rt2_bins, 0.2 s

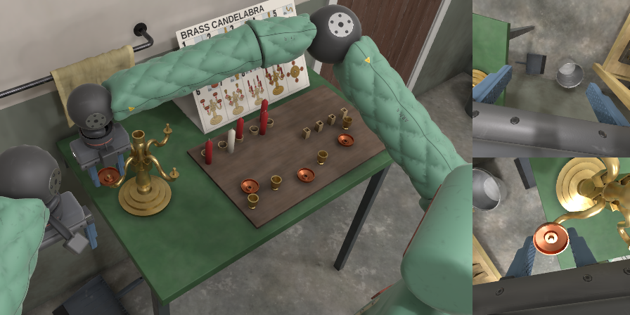R 706 283 187, 1 -4 -100, -5 -100 4, 47. L 499 470 301, 0 0 -100, 0 100 0, 110. Base. Camera 21 532 1019, 50 -46 -74, -62 -79 7

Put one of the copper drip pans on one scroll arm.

0 128 128 124 128 128 128 152 128 128 128 128 128 128 0 128 128 128
